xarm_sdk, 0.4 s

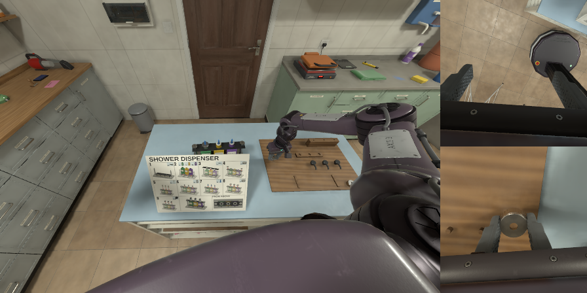R 480 -455 52, 1 0 -100, 15 99 1, 35. L 326 483 458, 0 0 -100, 0 -100 0, 110. Base. Head -17 52. Camera 127 -23 753, 59 -18 -79, -30 -95 0
right.set_servo_cartesian([480.1, -455.0, 52.2, 179.7, 0.3, 171.3])
right.set_gripper_position(267)
left.set_servo_cartesian([325.7, 482.5, 457.8, 180.0, 0.1, 0.0])
left.set_gripper_position(850)
base.move(0.0, 0.0, 0.0)
head.move(-17.4, 51.9)

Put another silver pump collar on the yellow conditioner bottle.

right.set_servo_cartesian([506.5, -389.0, 115.1, 180.1, 0.2, 197.6])
right.set_gripper_position(0)
left.set_servo_cartesian([325.9, 482.8, 457.7, 179.9, 0.1, 0.0])
base.move(0.0, -0.2, 0.0)
head.move(-17.3, 51.9)
